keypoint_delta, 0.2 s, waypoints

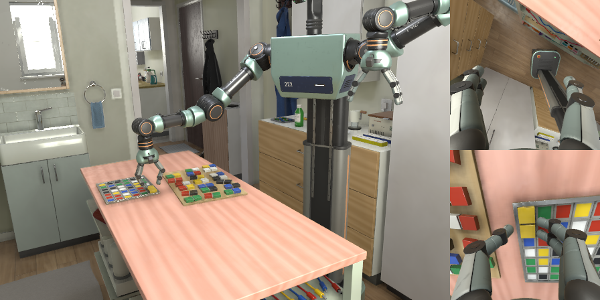R -323 522 1467, 5 100 2, -91 6 -41, 38, tips 0 -28 146, 12 27 147, -12 27 147. L 459 172 1189, 0 100 0, -79 0 61, 126, tips 0 75 145, 12 -74 147, -12 -74 147. Base. Camera 564, -1 26 97, 100 4 0

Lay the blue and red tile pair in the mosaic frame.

R584487590496503449483497540t500497500i500503500m500503500 L499500501500500499500500499 B500500500
